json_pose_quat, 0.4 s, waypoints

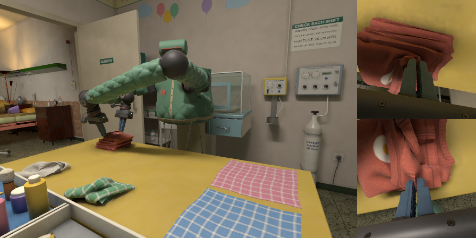R 553 -33 910, 33 6 -94, 18 -98 0, 5. L 675 -16 909, -33 -6 -94, 17 -98 0, 4. Base. Camera 1160 957 1143, -75 -64 -16, -65 76 -2
{"right": {"position": [0.553, -0.033, 0.910], "rotation": [0.014, -0.981, -0.088, -0.170], "gripper": 0.005}, "left": {"position": [0.675, -0.016, 0.909], "rotation": [0.015, 0.981, 0.086, -0.171], "gripper": 0.004}, "base": [0.000, 0.000, 0.000]}

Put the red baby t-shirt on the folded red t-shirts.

{"right": {"position": [0.553, -0.036, 0.900], "rotation": [0.013, -0.981, -0.088, -0.170], "gripper": 0.006}, "left": {"position": [0.675, -0.019, 0.900], "rotation": [0.017, 0.981, 0.086, -0.170], "gripper": 0.006}}
